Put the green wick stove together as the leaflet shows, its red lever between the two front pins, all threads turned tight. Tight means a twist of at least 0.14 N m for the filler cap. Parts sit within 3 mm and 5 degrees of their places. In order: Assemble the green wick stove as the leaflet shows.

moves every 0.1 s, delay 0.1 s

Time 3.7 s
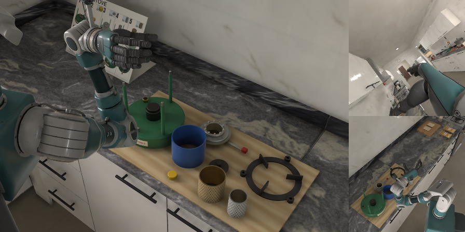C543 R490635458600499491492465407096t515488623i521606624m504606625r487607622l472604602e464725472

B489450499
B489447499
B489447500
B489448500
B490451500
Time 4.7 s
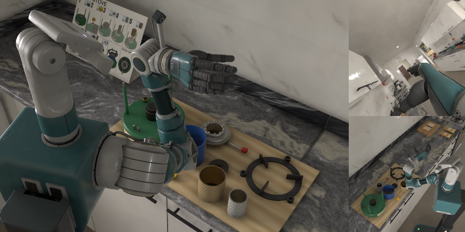C543 R532635436600499491492465407096t515488623i521606624m504606625r487607622l472604602e503725452

hold
hold
hold
hold
hold
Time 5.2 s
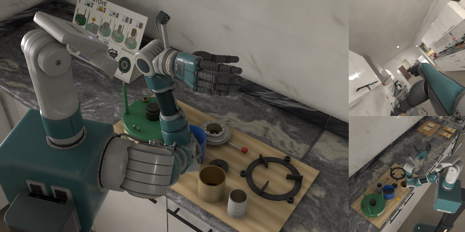C543 R534635436600499491491465407096t515488623i521606624m504606625r487607622l472604602e505725451

hold
hold
hold
hold
Ri499500500m500493500r500499500
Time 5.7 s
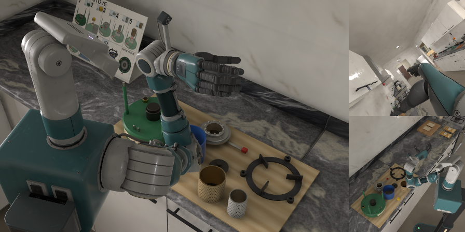C543 R534635435600499491491465407096t515488623i521606624m504606625r487607622l472604602e506725451

Ri497500500m500467494r500480501l501492504
Ri495500500m501444473r501448487l503463506
Ri495500500m502448457r502437457l507439486
Rm501471460r502457447l506445457
Rr502485460l504473453
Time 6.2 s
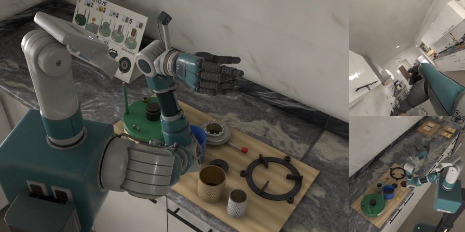C543 R534635435600499491491465407075t515488623i517605624m505552601r488555608l474566608e506725451

Rm501497492r501498486l501496471
Rm501500494r500500498l500501493
Rr500500497l501500497
Rm500501497l500500498
Rr500500498
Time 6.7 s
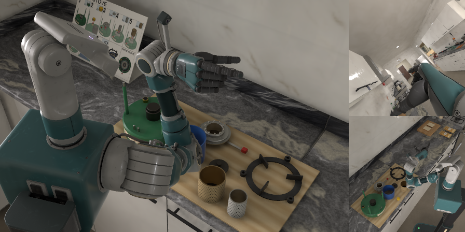C543 R534635435600499491491465407072t515488623i515605624m507544574r490540568l479539561e506725451

R498498499500500499500r500500499
R497497500499501497500
R496495501499502495500
R496493502499502494500e513499496
R495491502498502492500e517498495
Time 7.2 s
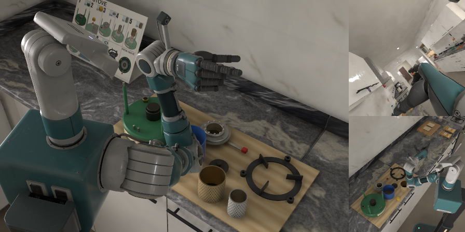C543 R534633436599494490488464407072t515488623i515605624m506544574r490540566l479539560e508725450

R494489504497503491500e520498493
R493488505497503489500e522498491
R492487506497504487500e524497490
R491487508495504486500e527497488
R490486510494504485500e529495486
